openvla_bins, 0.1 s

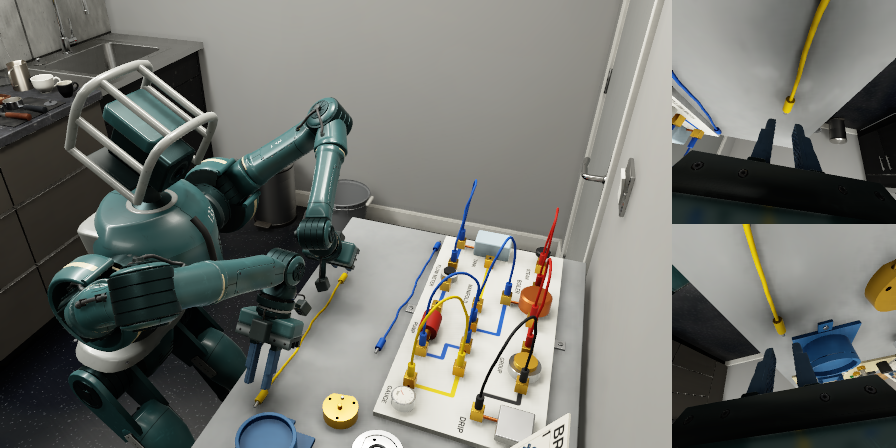R -141 281 1024, -22 97 2, 90 22 -37, 24. L 14 93 1313, 26 35 90, -92 -20 35, 24. Base. Camera 844, -2 -84 -54

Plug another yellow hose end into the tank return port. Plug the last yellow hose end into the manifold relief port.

128 128 128 128 128 128 56 128 128 128 129 128 128 56 128 128 128
